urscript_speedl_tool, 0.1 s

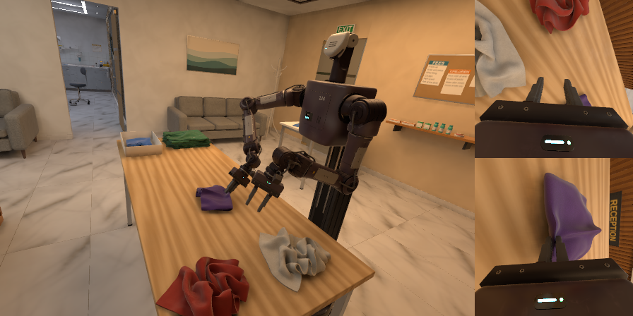R 14 588 1021, -56 73 -40, -70 -67 -23, 7. L 112 462 722, -40 91 -13, -90 -37 22, 40. Base. Camera 1423, 4 36 93, 99 -11 0

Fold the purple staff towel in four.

speedl(in_tool([0.000, 0.000, 0.000, 0.00, 0.00, 0.00]), a=5) # right
rq_move(244) # right
speedl(in_tool([0.000, 0.000, 0.000, 0.00, 0.00, 0.00]), a=5) # left
rq_move(163) # left
set_base([0.000, 0.000, 0.00])
